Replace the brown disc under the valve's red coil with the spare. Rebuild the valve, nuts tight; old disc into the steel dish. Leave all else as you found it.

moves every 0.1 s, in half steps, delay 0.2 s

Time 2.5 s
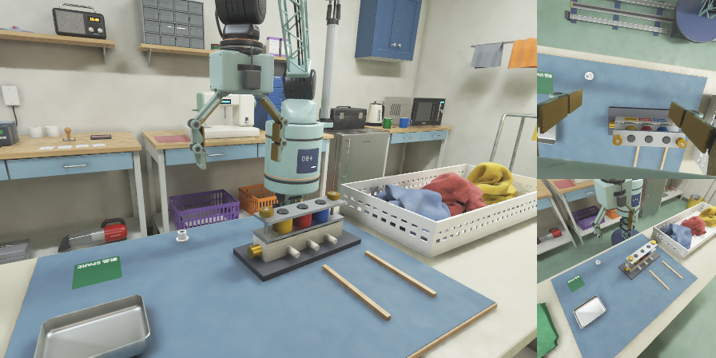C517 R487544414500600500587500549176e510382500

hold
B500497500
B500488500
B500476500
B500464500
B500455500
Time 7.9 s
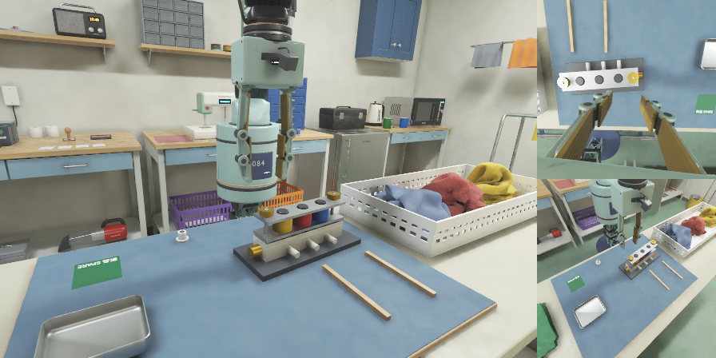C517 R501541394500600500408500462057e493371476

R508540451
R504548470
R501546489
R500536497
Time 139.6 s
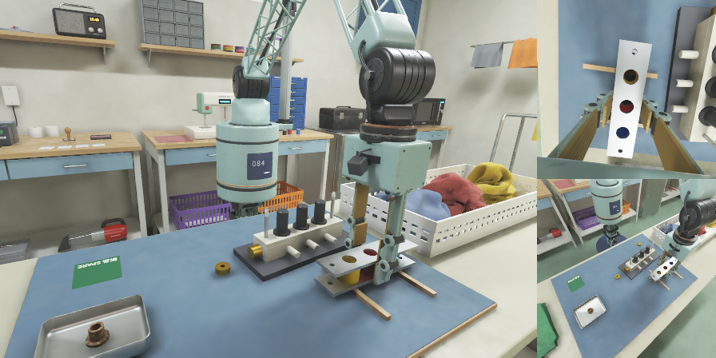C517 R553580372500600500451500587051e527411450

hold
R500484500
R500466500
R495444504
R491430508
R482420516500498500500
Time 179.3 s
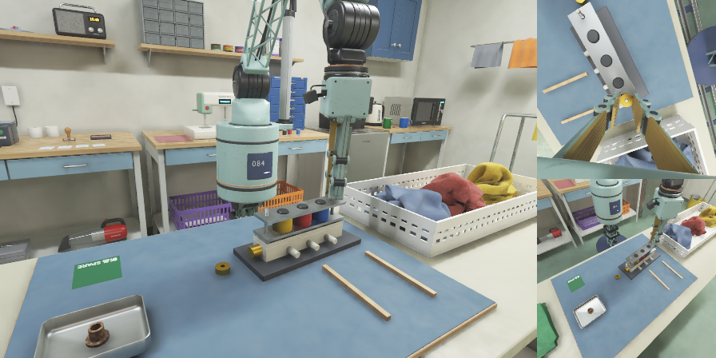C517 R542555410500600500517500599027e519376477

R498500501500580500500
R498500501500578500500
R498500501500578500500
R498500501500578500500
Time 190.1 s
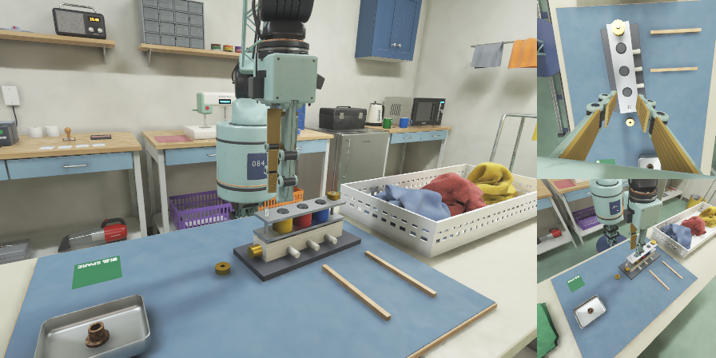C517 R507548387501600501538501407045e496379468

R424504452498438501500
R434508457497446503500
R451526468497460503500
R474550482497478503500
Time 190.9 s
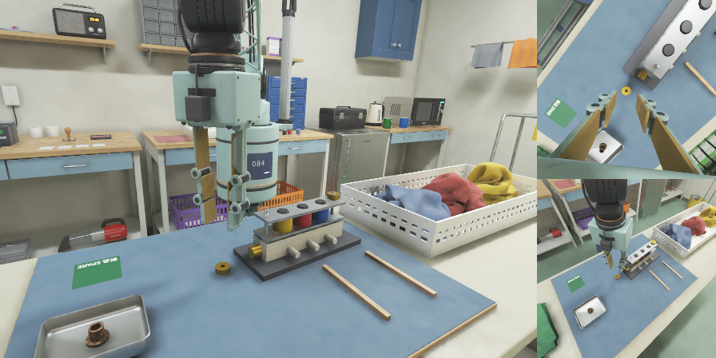C517 R482561371501600501590500456045e482395453

R501532502
R503512500
hold
hold
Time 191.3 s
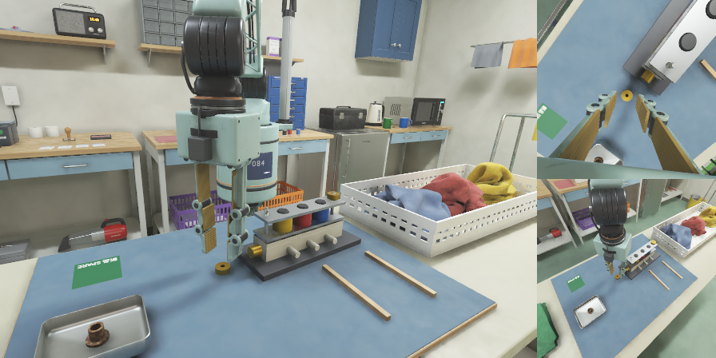C517 R482572371500600501589500455045e482400450

hold
R500512500
R500524500
R500532500
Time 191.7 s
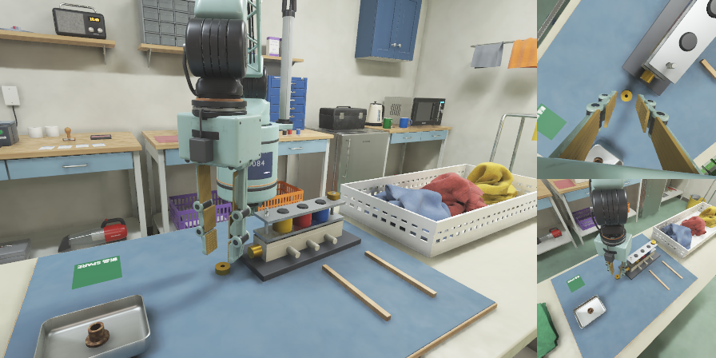C517 R482572371500600500589500455045e483400449

R501530502
R501526502
R500520500
R500510500
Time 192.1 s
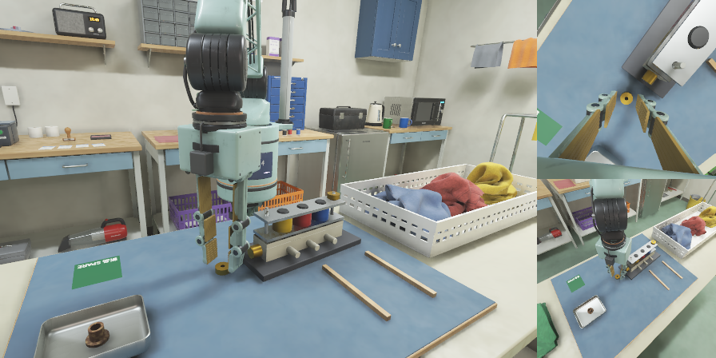C517 R483579371500600500589500455045e483404447

R500504500
hold
R500500500500500500479
hold
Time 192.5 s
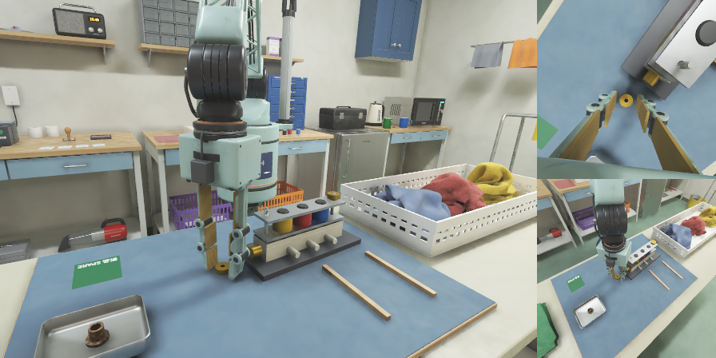C517 R483581371500600500589500455045e483405446

hold
hold
hold
hold
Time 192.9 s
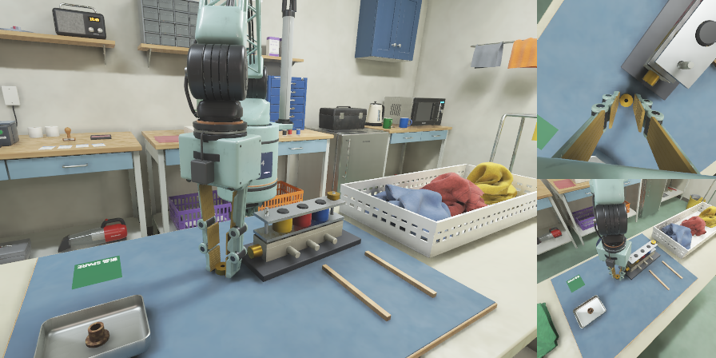C517 R483581371500600500589500455027e483405446

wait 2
R500494500500490500500
R500486500500476500500
R500472500500456500500
R500462500500440500500
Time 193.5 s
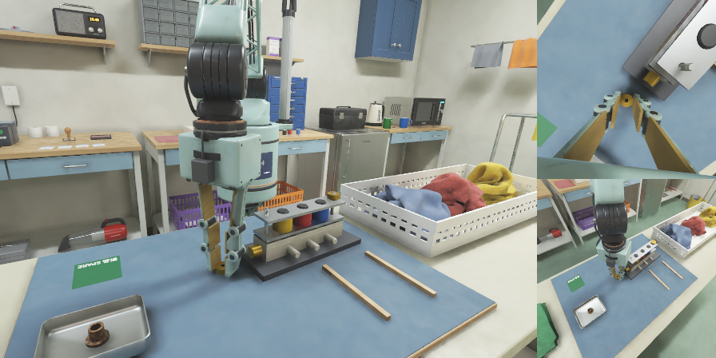C517 R483579371500600500593500463027e483404447

R500454500500428500500
R500452500500424500500
R500452500500422500500
R500450500501422502500
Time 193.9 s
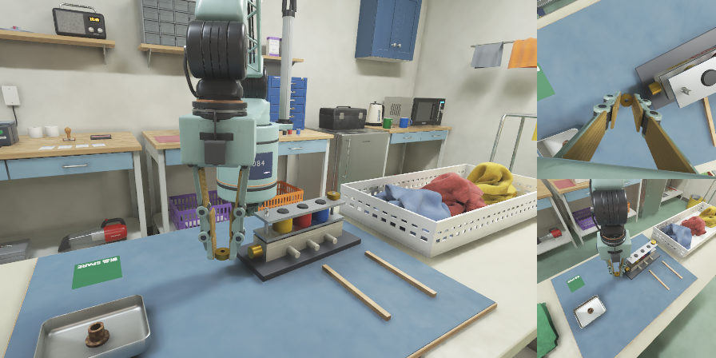C517 R483572371500600499600500507027e483400450

R500452500501420502500
R500452500503420500500
R499452498502422499500
R500454500502422499500
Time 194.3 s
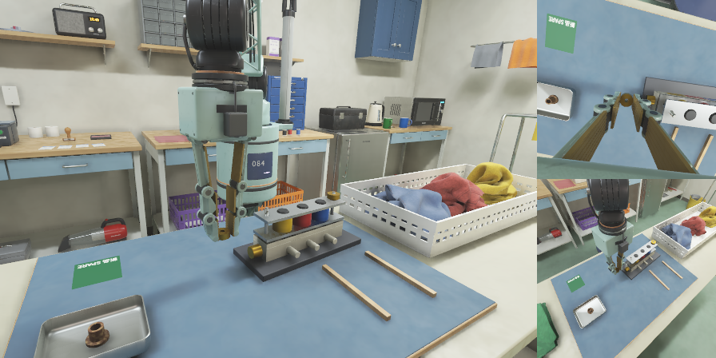C517 R483559371500600500572500569027e483392456

R501452502500420500500
R505456503500420500500
R516470510501422502500
R529484515501422502500
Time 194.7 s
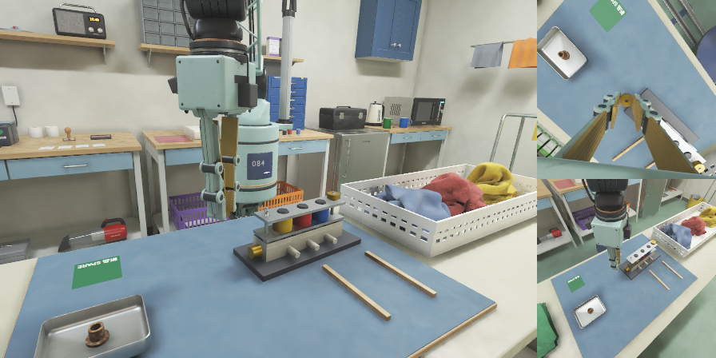C517 R483549372500600499519500598027e483386460

R540494521500422500500
R541498523500422500500
R541496526500422500500
R542496524502422499500
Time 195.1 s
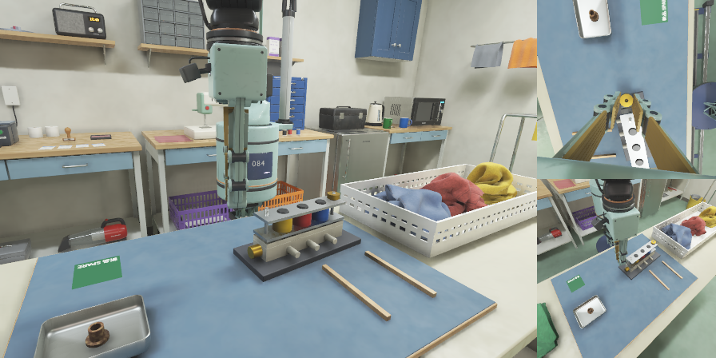C517 R489547375500600500467500594027e486384463

R542498524503422500500
R541500523503422500500
R534502518502428499500
R523508515502438499500
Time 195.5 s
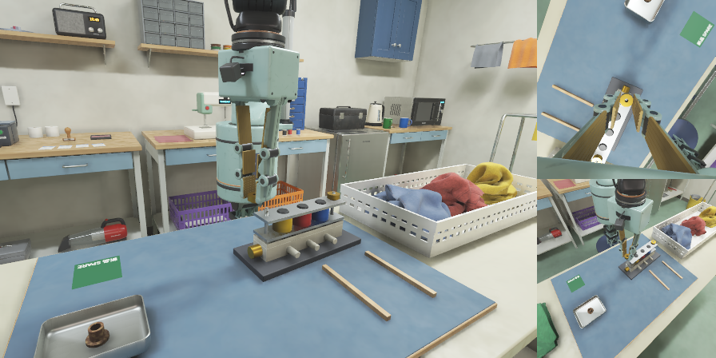C517 R499547380500600500419500559027e491381466

R514512507502454499500
R506514500500470497500
R499508498500486497500
hold
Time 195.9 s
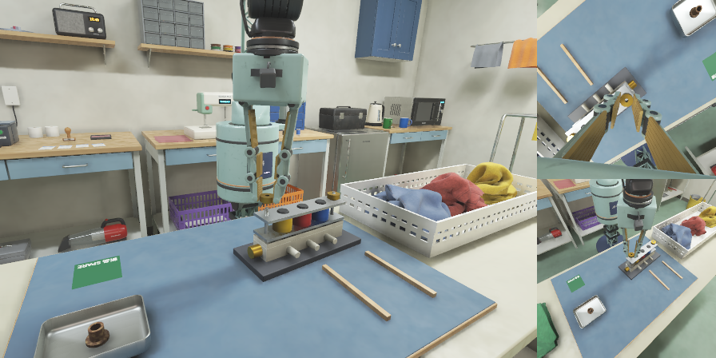C517 R503548383500600500402500520027e495381466

R501500502500500500500
hold
R500500500
hold
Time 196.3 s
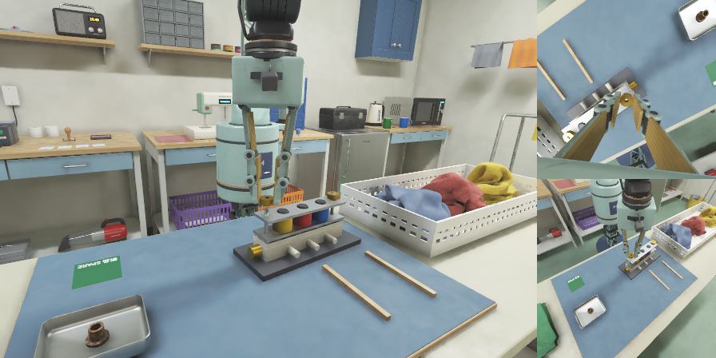C517 R503549383500600500401500516027e494381466

R500502500
R500508500
R500510500
R500512500
R500510500
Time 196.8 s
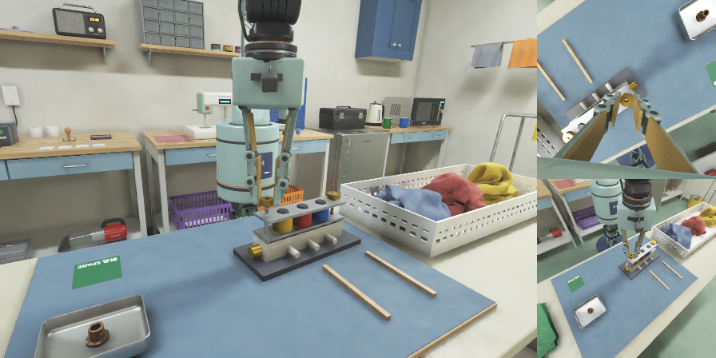C517 R503550383500600500401500516027e495382465

R500510500
R500510500
R500510500
R500508500
